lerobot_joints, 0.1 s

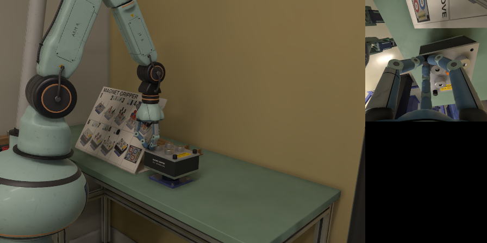R joints -9 6 138 -3 27 34, 294 51 123, 1 0 -100, 92 -39 1, 8, tips 0 -12 146, 10 6 146, -11 6 146. Torso joints 268. Base. Camera -120 -1060 472, 42 88 -22, 90 -43 5
{"j1.pos": -9.3, "j2.pos": 6.5, "j3.pos": 138.2, "j4.pos": -2.7, "j5.pos": 26.5, "j6.pos": 34.4, "grip.pos": 6, "thumb_x.pos": 0.0, "thumb_y.pos": -12.3, "thumb_z.pos": 145.5, "index_x.pos": 10.4, "index_y.pos": 5.9, "index_z.pos": 146.0, "middle_x.pos": -10.8, "middle_y.pos": 6.2, "middle_z.pos": 145.5, "t1.pos": 267.9, "forward.pos": 0.0, "left.pos": 0.0, "turn_left.pos": 0.0}

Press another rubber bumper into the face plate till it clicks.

{"j1.pos": -9.2, "j2.pos": 7.3, "j3.pos": 138.4, "j4.pos": -2.8, "j5.pos": 25.6, "j6.pos": 34.5, "grip.pos": 0, "thumb_x.pos": 0.0, "thumb_y.pos": 1.9, "thumb_z.pos": 137.7, "index_x.pos": -8.2, "index_y.pos": -4.4, "index_z.pos": 134.0, "middle_x.pos": 7.1, "middle_y.pos": -4.1, "middle_z.pos": 133.6, "t1.pos": 267.9, "forward.pos": -0.1, "left.pos": -0.2, "turn_left.pos": 0.0}
